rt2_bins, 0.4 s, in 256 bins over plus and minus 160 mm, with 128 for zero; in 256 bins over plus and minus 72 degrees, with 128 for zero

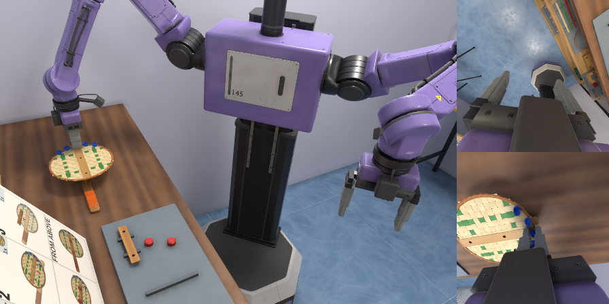R 311 -507 67, 0 1 -100, -68 -73 -1, 12. L 478 317 226, 0 0 -100, 0 -100 0, 94. Base. Camera 1048 184 712, -79 -22 -58, -31 95 6

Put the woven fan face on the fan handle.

0 124 121 115 128 128 128 255 128 128 128 128 128 128 0 128 128 128
